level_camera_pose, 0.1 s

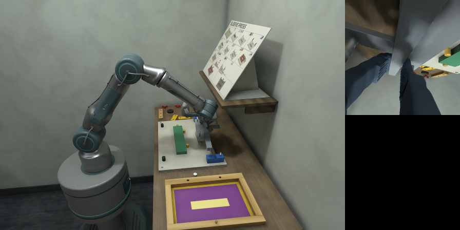R 138 590 995, 2 67 74, -100 0 2, 23. Base. Camera 1491, -3 48 88, 100 6 0
R534648499502567574400500502023 B500500500

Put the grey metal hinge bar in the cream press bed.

R534651497494568573400499493011
